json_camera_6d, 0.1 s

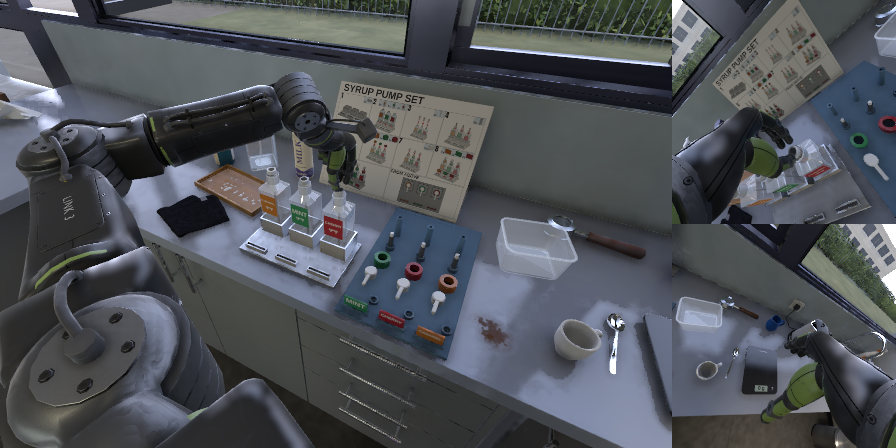R 492 20 294, 0 76 65, 74 -44 51, 96, tips 15 -12 123, 21 106 124, 4 106 125, -13 107 122, -28 104 102. L 7 -88 672, -1 74 67, -47 59 -66, 14, tips 15 -32 125, 24 -61 126, 7 -61 125, -10 -41 62, -22 -40 56. Base. Head 48 41. Camera 580, 0 -76 -66
{"right": {"position": [0.492, 0.020, 0.294], "rotation": [-0.668, -0.487, 0.563, 0.744, -0.436, 0.506], "gripper": 0.096, "thumb": [0.015, -0.012, 0.123], "index": [0.021, 0.106, 0.124], "middle": [0.004, 0.106, 0.125], "ring": [-0.013, 0.107, 0.122], "little": [-0.028, 0.104, 0.102]}, "left": {"position": [0.007, -0.088, 0.672], "rotation": [0.883, 0.325, -0.340, -0.470, 0.591, -0.656], "gripper": 0.014, "thumb": [0.015, -0.032, 0.125], "index": [0.024, -0.061, 0.126], "middle": [0.007, -0.061, 0.125], "ring": [-0.010, -0.041, 0.062], "little": [-0.022, -0.040, 0.056]}, "base": [0.000, 0.000, 0.000], "head": [0.840, 0.712]}

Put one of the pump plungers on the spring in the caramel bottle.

{"right": {"position": [0.491, 0.020, 0.293], "rotation": [-0.668, -0.487, 0.563, 0.744, -0.436, 0.506], "gripper": 0.096, "thumb": [0.015, -0.012, 0.123], "index": [0.021, 0.106, 0.124], "middle": [0.004, 0.106, 0.125], "ring": [-0.013, 0.107, 0.122], "little": [-0.028, 0.104, 0.102]}, "left": {"position": [0.020, -0.092, 0.668], "rotation": [0.883, 0.325, -0.339, -0.470, 0.591, -0.655], "gripper": 0.020, "thumb": [0.015, -0.029, 0.125], "index": [0.024, -0.064, 0.126], "middle": [0.007, -0.065, 0.125], "ring": [-0.010, -0.041, 0.064], "little": [-0.021, -0.039, 0.058]}, "base": [0.000, 0.000, 0.000], "head": [0.839, 0.712]}
